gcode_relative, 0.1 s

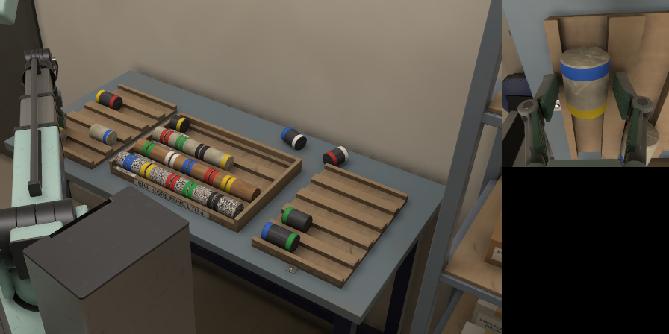R 657 -411 19, 0 0 -100, 11 -99 0, 60. Base. Camera -827 426 1082, 52 -61 -60, -76 -65 1

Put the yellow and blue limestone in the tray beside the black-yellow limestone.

G91 G1 X0.0 Y0.0 Z0.0 A0.0 B0.0 C0.0 S34.7
